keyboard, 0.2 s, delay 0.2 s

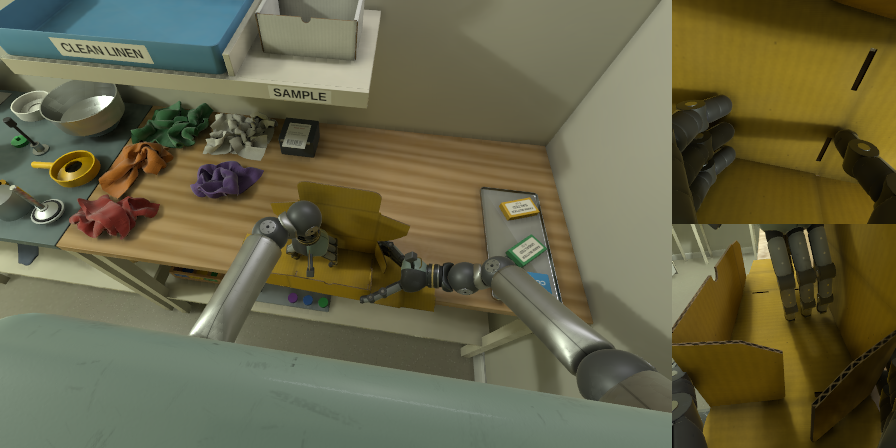R 90 769 319, -93 31 21, 22 -1 98, 126, tips 0 -79 143, 23 94 135, 0 83 142, -23 82 143. L -62 793 375, 3 100 9, -100 3 2, 80, tips 0 50 145, 23 -48 146, 0 -48 147, -23 -48 147. Base. Head 8 59. Camera 814, 0 86 52, 100 0 0

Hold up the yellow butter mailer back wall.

R> thumb 0 -3 -1 ring 0 -2 1 L> x15
